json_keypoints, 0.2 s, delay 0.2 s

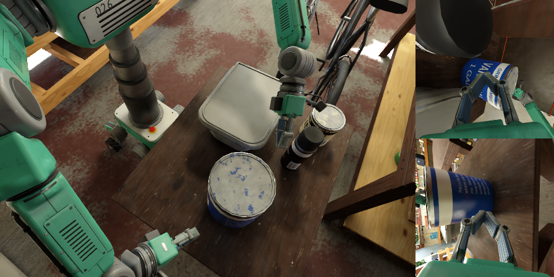R 646 -363 110, 29 76 -58, -18 -56 -81, 0. L 704 -41 178, 37 -69 -62, 44 -46 78, 0. Camera 701 -402 736, -27 40 -88, 80 60 2
{"right": {"points": [611.3, -453.4, 180.7, 648.0, -357.0, 118.6, 644.5, -368.1, 102.4]}, "left": {"points": [659.6, 42.3, 252.4, 708.7, -45.5, 186.1, 699.9, -36.4, 170.6]}}

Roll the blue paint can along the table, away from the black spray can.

{"right": {"points": [616.6, -433.4, 176.8, 652.6, -336.4, 115.1, 648.8, -347.5, 98.8]}, "left": {"points": [657.7, 26.5, 250.1, 705.6, -61.1, 182.8, 696.9, -51.8, 167.4]}}
